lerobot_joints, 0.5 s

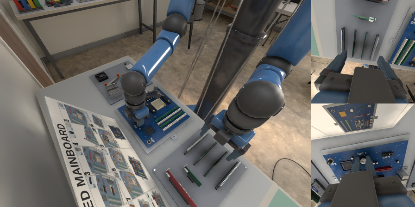R joints -24 23 65 0 -88 24, 527 -13 32, 0 0 -100, 0 -100 0, 18. L joints 8 -3 116 0 -113 -8, 399 262 126, 0 0 -100, 0 -100 0, 94. Torso joints 786. Base. Camera 675 271 556, -40 -47 -78, -78 62 3
{"right_j1.pos": -24.4, "right_j2.pos": 22.7, "right_j3.pos": 65.1, "right_j4.pos": 0.1, "right_j5.pos": -87.8, "right_j6.pos": 24.2, "right_grip.pos": 19, "left_j1.pos": 8.2, "left_j2.pos": -3.4, "left_j3.pos": 116.3, "left_j4.pos": 0.0, "left_j5.pos": -112.9, "left_j6.pos": -8.2, "left_grip.pos": 100, "t1.pos": 786.3, "forward.pos": 0.0, "left.pos": 0.0, "turn_left.pos": 0.0}

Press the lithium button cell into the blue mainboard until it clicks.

{"right_j1.pos": -24.4, "right_j2.pos": 22.7, "right_j3.pos": 65.3, "right_j4.pos": 0.0, "right_j5.pos": -87.9, "right_j6.pos": 24.2, "right_grip.pos": 35, "left_j1.pos": 8.2, "left_j2.pos": -3.4, "left_j3.pos": 116.3, "left_j4.pos": 0.0, "left_j5.pos": -112.9, "left_j6.pos": -8.2, "left_grip.pos": 100, "t1.pos": 786.3, "forward.pos": -0.1, "left.pos": 0.0, "turn_left.pos": 0.0}
